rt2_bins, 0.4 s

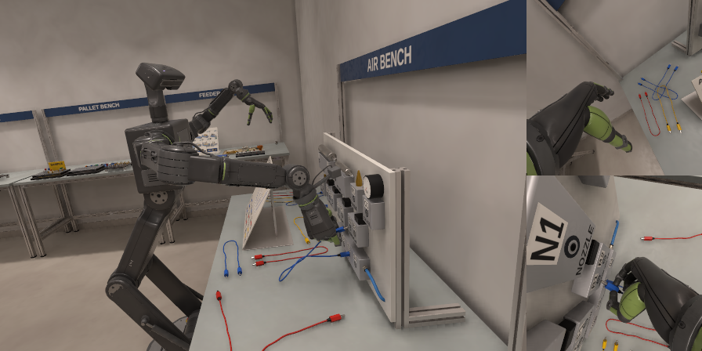R 589 -412 150, 52 58 -63, 1 -74 -67, 2, tips 17 34 106, 18 57 108, 6 45 63, -10 43 56, -22 42 51. L 404 448 412, -1 -1 -100, -100 1 1, 96, tips 15 12 123, 21 -106 124, 4 -106 125, -13 -107 122, -28 -104 102. Base. Camera 398 -1228 554, 0 97 -25, 99 -2 -11

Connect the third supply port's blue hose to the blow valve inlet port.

0 133 127 128 128 128 128 255 128 128 128 128 128 128 128 128 128 128 128 128 128 128 128 128 128 128 128 128 128 0 128 128 128 128 128 128 128 128 128 128 128 128 128 128 128 128 128 128
